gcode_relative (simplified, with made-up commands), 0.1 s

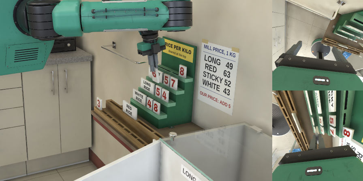R 602 -163 258, 18 -4 -98, 97 -17 18, 7. L 636 201 400, 0 0 -100, 0 -100 0, 110. Base. Camera -446 -1345 675, 60 74 -31, 78 -62 2

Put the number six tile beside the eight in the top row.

T1 G91 G1 X21.5 Y3.2 Z8.6 A-0.1 B-0.7 C0.0 S6.1
